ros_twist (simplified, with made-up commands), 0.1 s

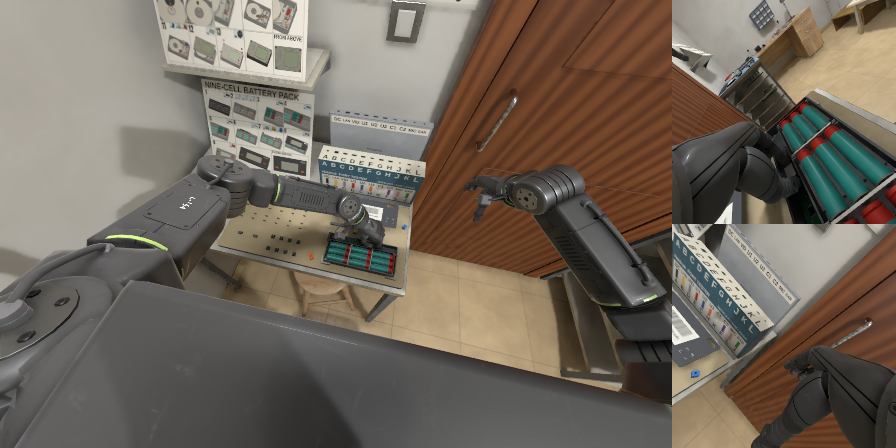R 526 -264 215, 0 0 -100, 99 14 0, 81, tips 13 -10 103, 18 89 104, 3 89 105, -11 90 102, -24 88 86. L 441 -33 30, -3 -1 -100, 4 100 -1, 7, tips 13 -26 104, 13 -52 105, 5 -38 52, -8 -35 48, -18 -35 43. Base. Head 12 60. Camera 118 13 696, 49 11 -87, 21 -98 0

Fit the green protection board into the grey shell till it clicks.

right_twist: {linear: {x: 0.000, y: 0.000, z: 0.000}, angular: {x: 0.00, y: 0.00, z: 0.00}}
right_gripper: {position: 0.081}
right_thumb: {thumb_x: 0.000, thumb_y: 0.000, thumb_z: 0.000}
right_index: {index_x: 0.000, index_y: 0.000, index_z: 0.000}
right_middle: {middle_x: 0.000, middle_y: 0.000, middle_z: 0.000}
right_ring: {ring_x: 0.000, ring_y: 0.000, ring_z: 0.000}
right_little: {little_x: 0.000, little_y: 0.000, little_z: 0.000}
left_twist: {linear: {x: 0.002, y: 0.005, z: 0.008}, angular: {x: 0.00, y: 0.00, z: 0.00}}
left_gripper: {position: 0.020}
left_thumb: {thumb_x: 0.000, thumb_y: 0.015, thumb_z: -0.003}
left_index: {index_x: 0.007, index_y: -0.017, index_z: 0.003}
left_middle: {middle_x: 0.000, middle_y: 0.000, middle_z: 0.000}
left_ring: {ring_x: 0.000, ring_y: 0.000, ring_z: 0.000}
left_little: {little_x: 0.000, little_y: 0.000, little_z: 0.000}
cmd_vel: {linear: {x: 0.000, y: 0.000}, angular: {z: 0.00}}
head: {pan: 0.00, tilt: 0.00}
